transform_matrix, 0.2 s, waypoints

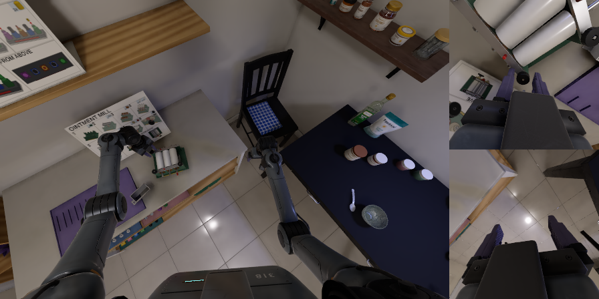R 468 -208 98, 0 0 -100, 0 -100 0, 94. L 544 405 105, 0 0 -100, -84 53 0, 38. Base. Camera 216 -4 921, 36 -2 -93, -6 -100 0
right matrix: 1.000 0.000 0.000 0.468 0.000 -1.000 0.000 -0.208 0.000 0.000 -1.000 0.098; gripper: 0.094
left matrix: -0.535 -0.845 -0.002 0.544 -0.845 0.535 0.003 0.405 -0.001 0.004 -1.000 0.105; gripper: 0.038
base: 0.000 0.000 0.000

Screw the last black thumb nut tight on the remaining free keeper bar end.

right matrix: 1.000 0.000 0.000 0.469 0.000 -1.000 0.000 -0.208 0.000 0.000 -1.000 0.097
left matrix: -0.530 -0.848 0.000 0.545 -0.848 0.530 0.006 0.405 -0.005 0.004 -1.000 0.106
